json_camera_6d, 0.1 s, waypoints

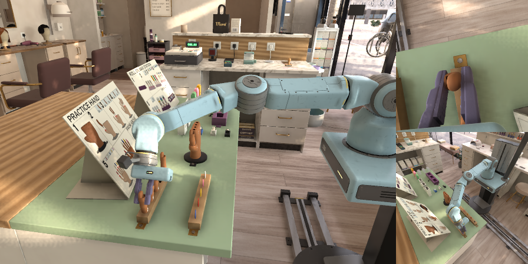R -154 176 707, -10 97 -23, -99 -7 14, 17. Base. Camera 514, 0 -92 -40
{"arm": {"position": [-0.154, 0.176, 0.707], "rotation": [-0.121, -0.244, -0.962, -0.988, -0.067, 0.141], "gripper": 0.017}, "base": [0.000, 0.000, 0.000]}

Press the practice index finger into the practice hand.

{"arm": {"position": [-0.155, 0.174, 0.705], "rotation": [-0.124, -0.237, -0.964, -0.987, -0.066, 0.143], "gripper": 0.000}, "base": [0.000, 0.000, 0.000]}
